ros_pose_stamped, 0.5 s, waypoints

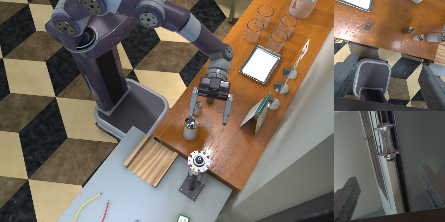R 603 -224 386, 31 -94 -14, 95 32 1, 94. L 379 241 443, 31 -26 -91, 3 -96 28, 94. Base. Camera 711 -598 1170, -26 37 -89, 84 54 -2
right_pose: {position: {x: 0.6030, y: -0.2236, z: 0.3860}, orientation: {x: 0.445, y: 0.611, z: -0.380, w: 0.533}}
right_gripper: {position: 0.0938}
left_pose: {position: {x: 0.3789, y: 0.2409, z: 0.4428}, orientation: {x: 0.978, y: 0.038, z: 0.153, w: 0.140}}
left_gripper: {position: 0.0940}
base: {forward: 0.0000, left: 0.0000, turn_left: 0.000}

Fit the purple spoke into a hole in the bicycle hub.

finished: true
